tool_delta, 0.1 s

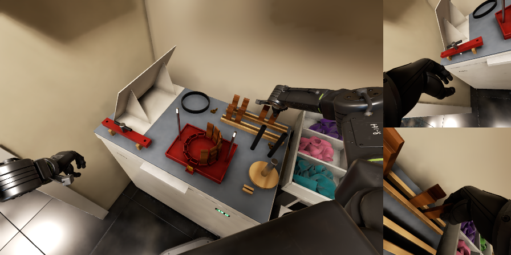R 403 618 556, 20 97 -12, 48 1 88, 9, tips 13 29 105, 20 51 105, 6 51 105, -8 34 50, -18 34 44. L -363 528 233, 0 100 0, 11 0 -99, 14, tips 12 -26 104, 20 -53 105, 6 -53 106, -9 -33 56, -18 -33 50. Base. Head -17 52. Camera 721, 0 79 61, 100 0 0

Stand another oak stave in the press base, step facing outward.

R500500494500500500491t501513496i499494498m499494497r500501498l500500500 L500500500500500500501t500501501m500500500r500500500l500500500 B500500500 E501500
